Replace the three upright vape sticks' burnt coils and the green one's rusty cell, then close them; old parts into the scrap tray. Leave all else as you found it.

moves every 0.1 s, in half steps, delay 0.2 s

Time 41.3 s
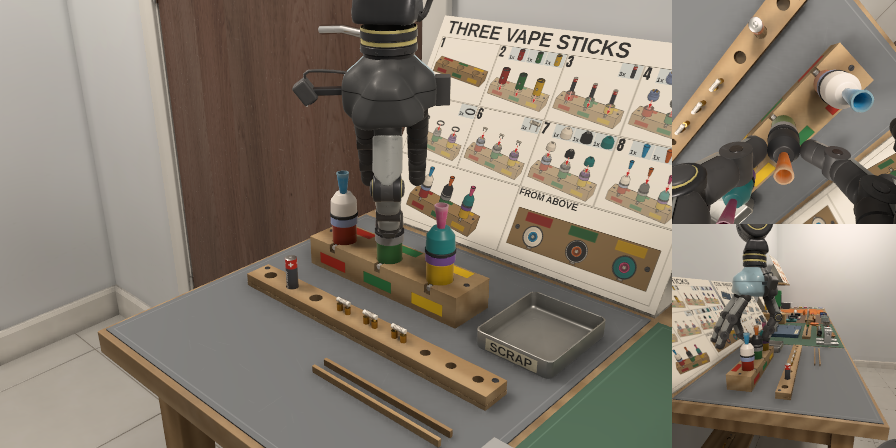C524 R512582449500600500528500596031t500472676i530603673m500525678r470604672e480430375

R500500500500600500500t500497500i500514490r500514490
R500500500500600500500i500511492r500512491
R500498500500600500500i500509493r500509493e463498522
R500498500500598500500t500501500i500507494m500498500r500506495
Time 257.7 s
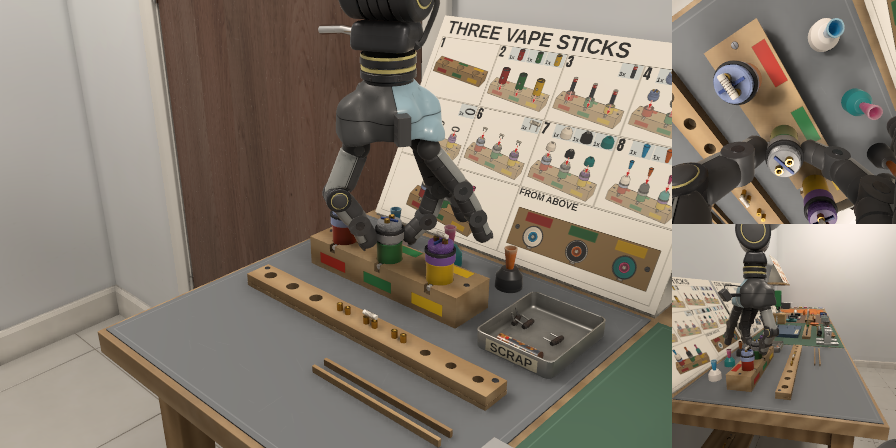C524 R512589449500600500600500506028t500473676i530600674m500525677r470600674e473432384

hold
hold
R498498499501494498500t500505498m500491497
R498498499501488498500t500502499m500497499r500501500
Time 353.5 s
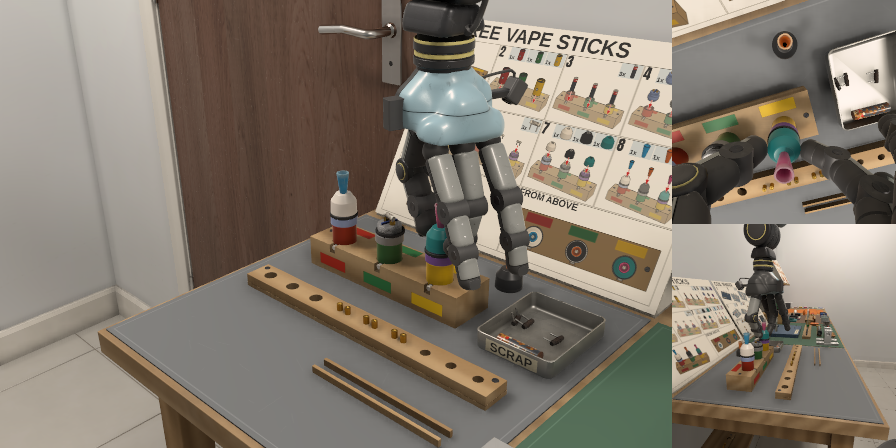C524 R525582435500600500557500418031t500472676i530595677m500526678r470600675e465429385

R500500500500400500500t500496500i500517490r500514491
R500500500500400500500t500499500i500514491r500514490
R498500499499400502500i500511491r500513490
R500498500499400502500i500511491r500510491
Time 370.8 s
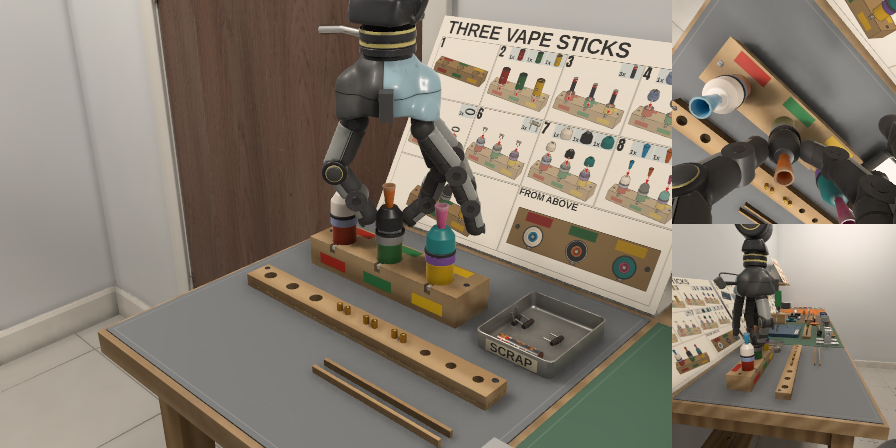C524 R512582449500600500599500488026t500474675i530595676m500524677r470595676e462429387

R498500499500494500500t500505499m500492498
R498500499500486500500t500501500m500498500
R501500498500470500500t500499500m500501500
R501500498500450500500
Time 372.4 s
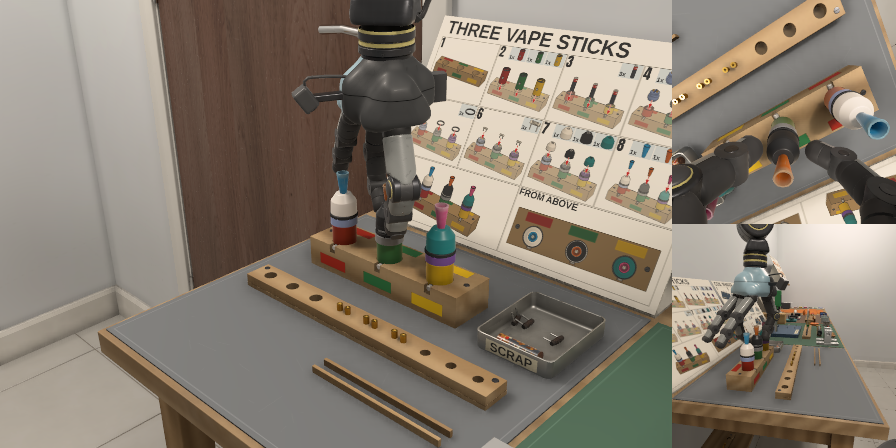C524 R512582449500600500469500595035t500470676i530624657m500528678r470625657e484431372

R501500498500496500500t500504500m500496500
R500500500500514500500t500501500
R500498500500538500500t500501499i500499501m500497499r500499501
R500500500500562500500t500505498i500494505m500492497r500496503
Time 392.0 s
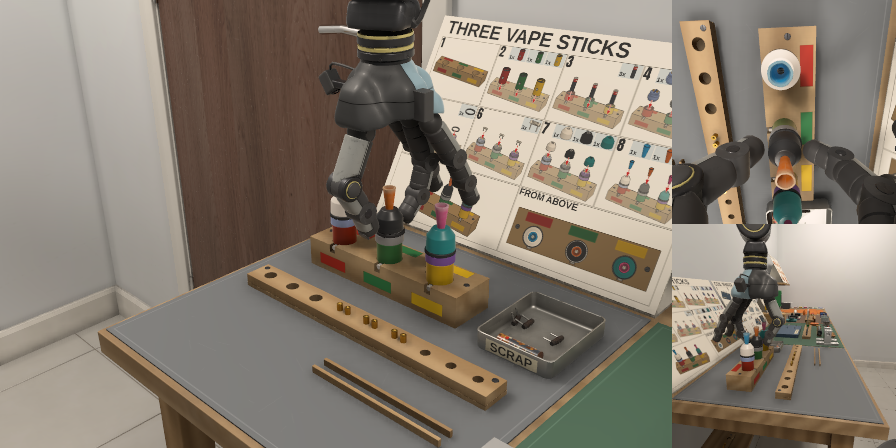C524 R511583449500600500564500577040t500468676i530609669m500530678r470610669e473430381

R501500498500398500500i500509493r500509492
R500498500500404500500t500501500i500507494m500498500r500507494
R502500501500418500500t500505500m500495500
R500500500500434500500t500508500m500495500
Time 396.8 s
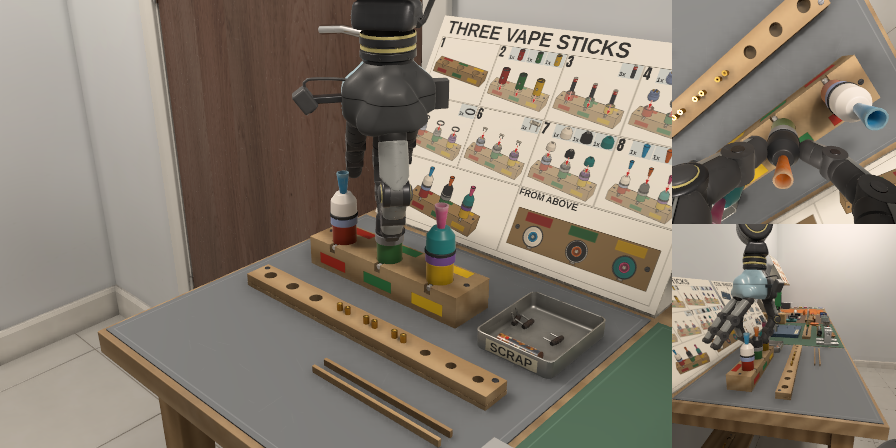C524 R512583449500600500512500599025t500474675i530619662m500522677r470618662e480431376

R500498500500574500500i500492505r500492505
R500498500500560500500i500492505r500492505
R500498500500550500500i500492505r500492505
R500498500500546500500i500492505r500492505
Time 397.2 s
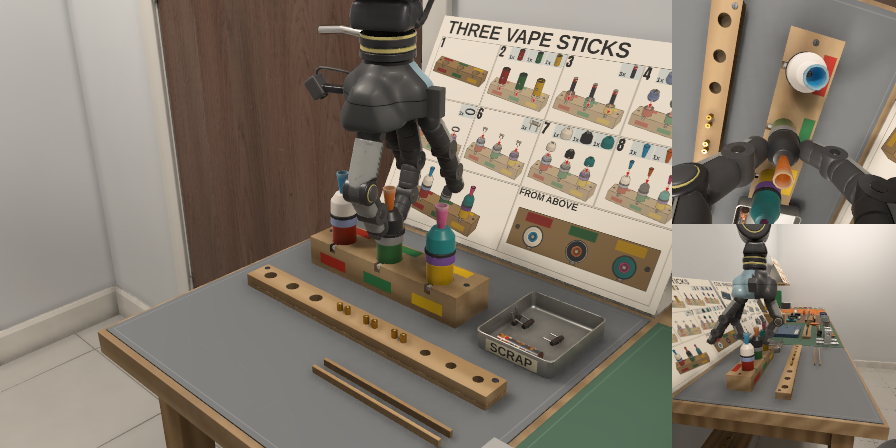C524 R512583449500600500564500577025t500474675i530608669m500522677r470608669e474430380

R500498500500544500500i500492505r500492505
R500498500500544500500i500494503r500492504
R501498498498546499500
R503498497498546499500
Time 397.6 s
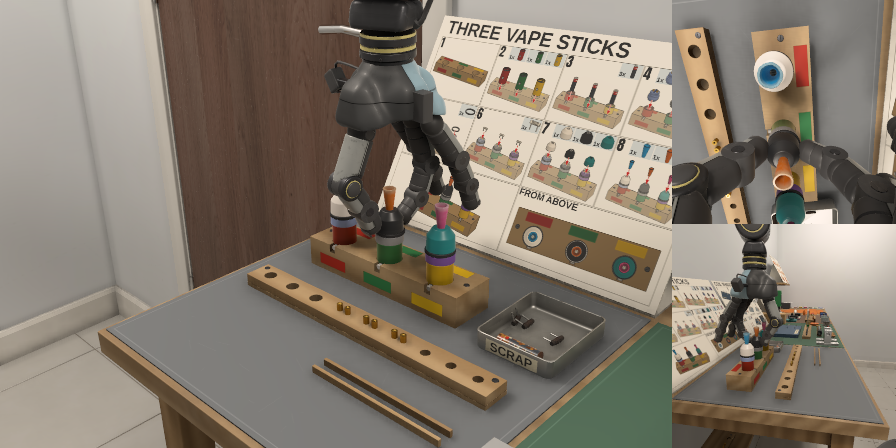C524 R512583450500600501586500551025t500475675i530599675m500522677r470599675e470430383

R502500494500548500500t500515495i500498501r500498501
R503500493500548500500
R504498491498546499500
R502500494498546499500
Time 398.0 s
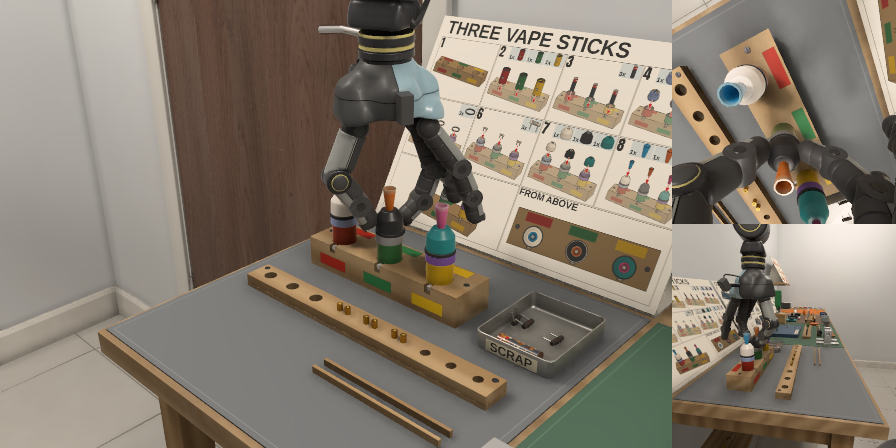C524 R512583450500600501598500518024t500475675i530597676m500522677r470595676e466430386

R502500494500542500500
R501500492500526500500
hold
R499500491
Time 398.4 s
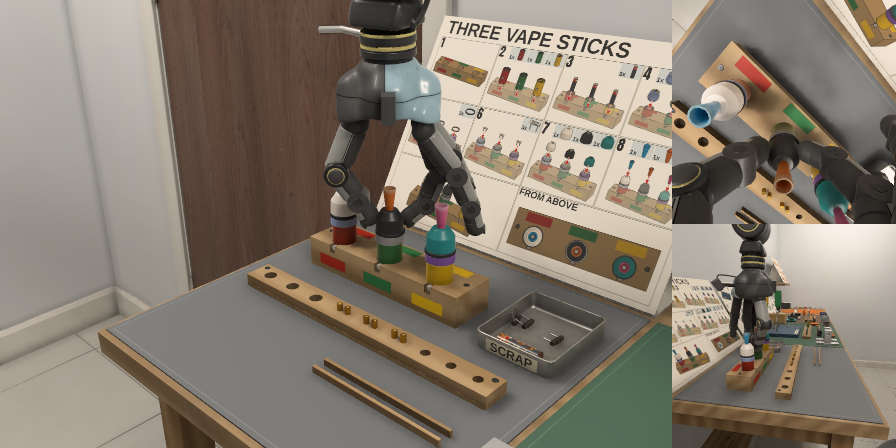C524 R512583450500600501599500490023t500475675i530596676m500522677r470595676e462430388

hold
R501498498500500500500
hold
hold
hold
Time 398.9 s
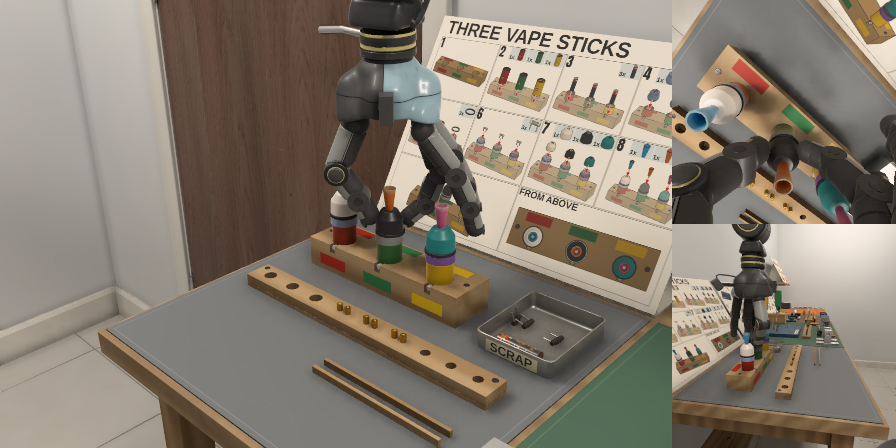C524 R512583451500600501599500489022t500476675i530596676m500521677r470595676e462430388

R500500500500500500500
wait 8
R498500493t500507498m500488496
R499500487497500501500t500499500m500499500
Rm500501500
hold
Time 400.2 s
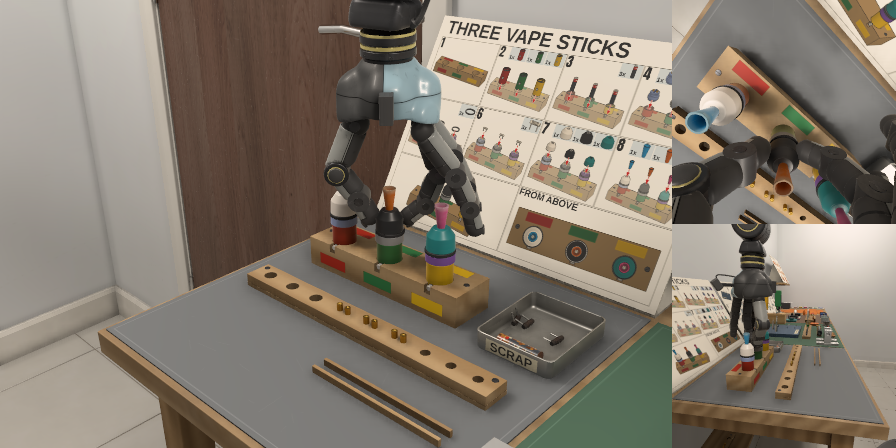C524 R512583451500600501599500489023t500475675i530596676m500522677r470595676e462430388

Rt500500499m500499499
Rm500499499
Rt500496500i500502499m500503500r500502499
R499496497t500491500i500515492m500509500r500515492
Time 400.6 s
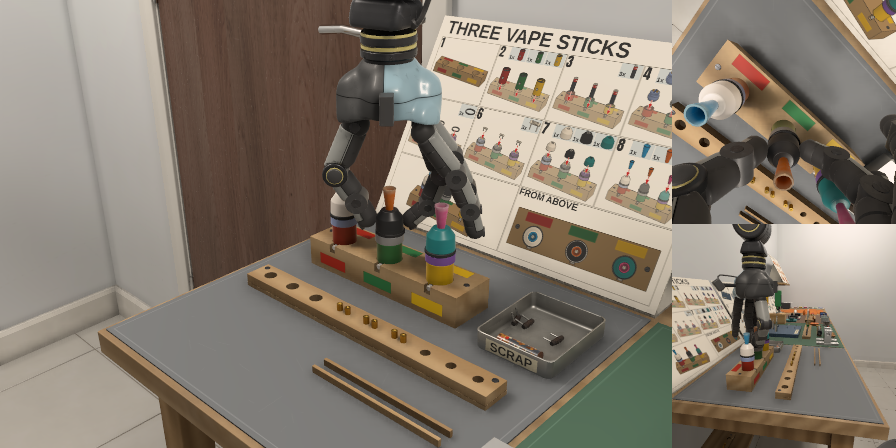C524 R512583450500600500599500489028t500473675i530596676m500524677r470595676e462430388

R499484497t500489500i500517490m500511500r500519489
R500466500t500494500i500516490m500507500r500519488
R500442500i500511492m500502500r500515489
R496424494t500498501i500511491m500502501r500511491
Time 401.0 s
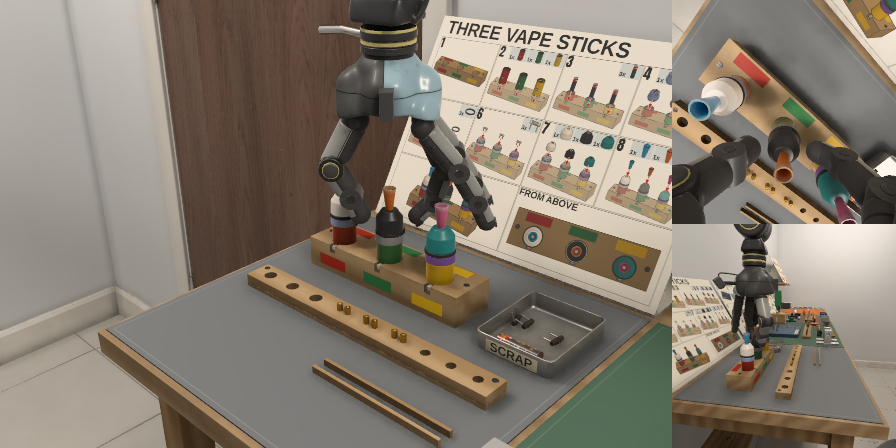C524 R512580449500600500599500489047t500464675i530612667m500534678r470612667e461428386

R480422473t500497501i500508493m500503501r500507494
R466428450i500506495r500504497
R457434438t500495500m500505500r500502498
R456436436t500499500m500501500
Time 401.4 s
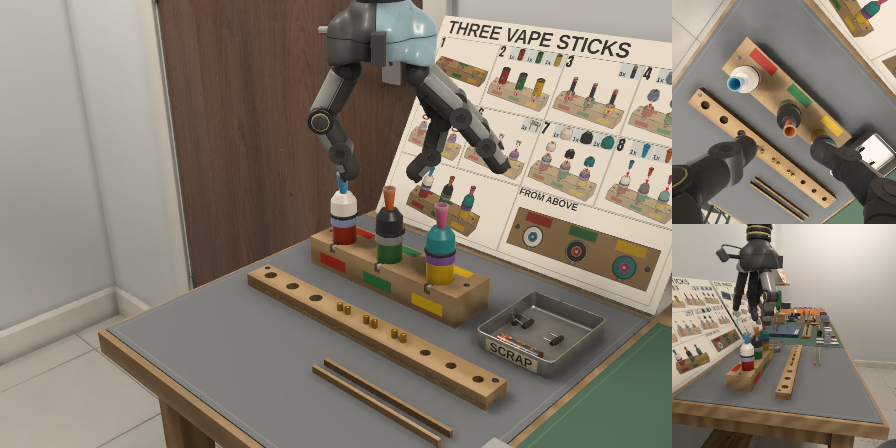C524 R508564444500600501599500489052t500461676i530623658m500536678r470624658e454419375

R458440437t500496500m500504500
R460446442t500499500m500501500
R469468458t500496500i500500499m500504500r500503497
R482492474t500494500m500506500r500503497
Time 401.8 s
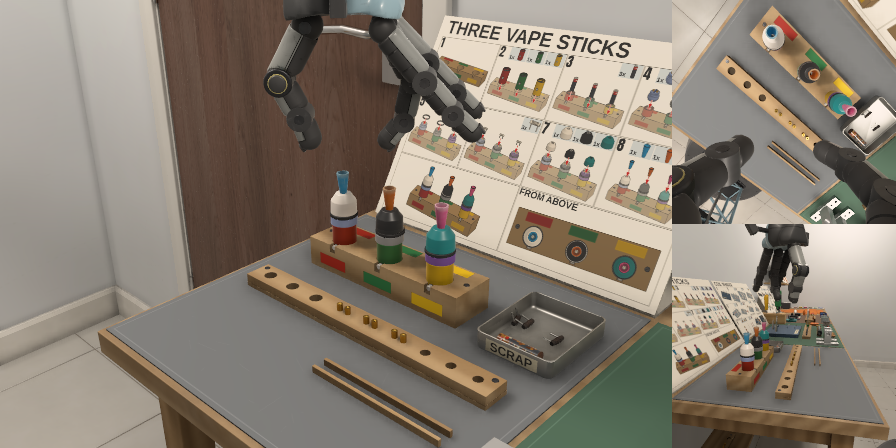C524 R499551430500600501599500489058t500458676i530624657m500540678r470619662e445408358

R494504489i500501499r500503497
Ri500503497r500503497
Ri500503497r500503497
Ri500505496
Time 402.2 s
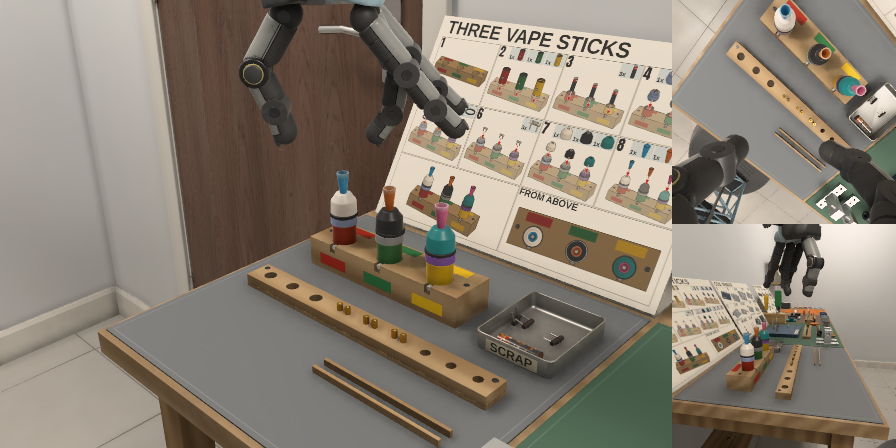C524 R496550427500600500599500489068t500454676i530621660m500545678r470617664e443407355

Ri500503497r500505496
hold
Ri500504496r500505496
Rr500505496
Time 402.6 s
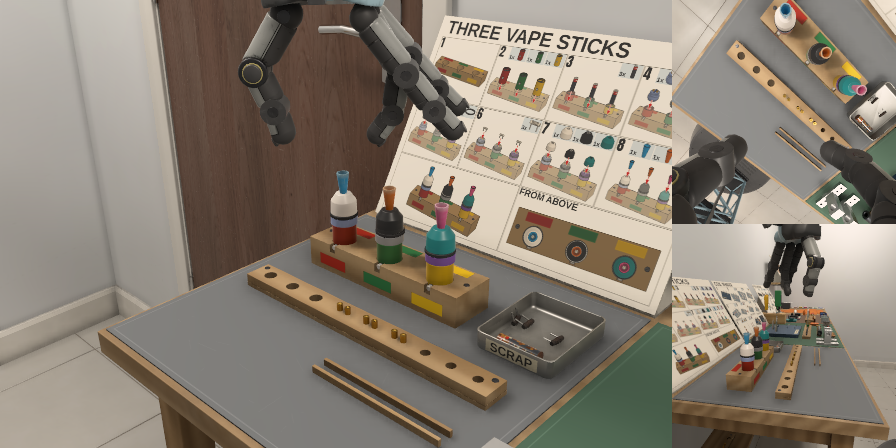C524 R496550427500600500599500489069t500453676i530620661m500545678r470619662e443407355

Ri500505496r500505496
Ri500505496
hold
Ri500501499
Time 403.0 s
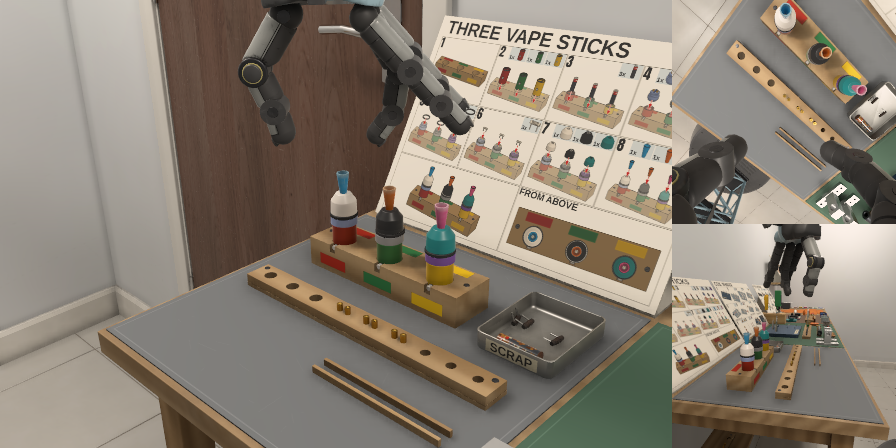C524 R496550427500600500599500489069t500453676i530624658m500545678r470624658e443407355

Ri500501499
hold
hold
hold
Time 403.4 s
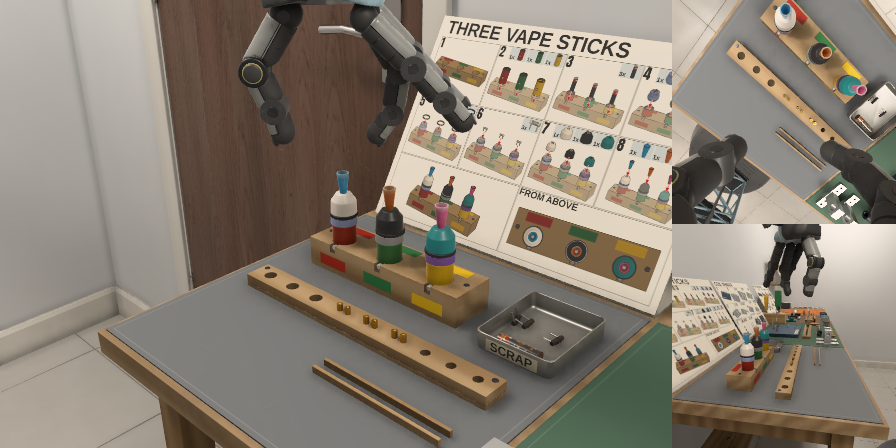C524 R496550427500600500599500489069t500453676i530623658m500545678r470625657e443407355

hold
hold
hold
hold
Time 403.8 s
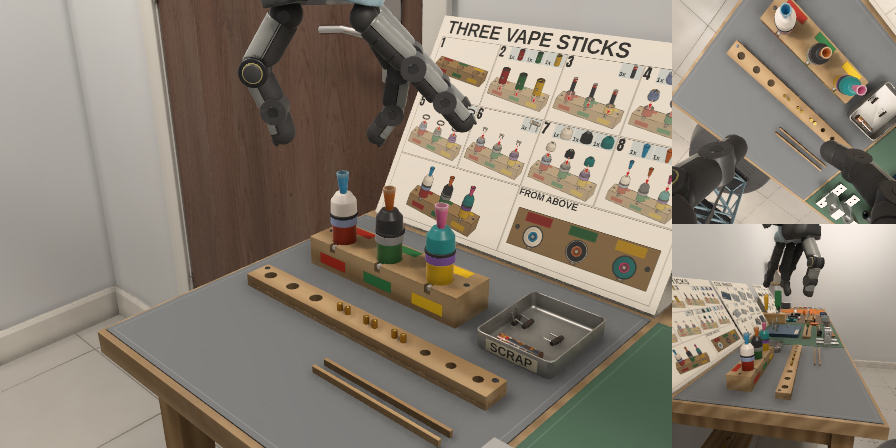C524 R496550427500600500599500489069t500453676i530623658m500545678r470625657e443407355

done
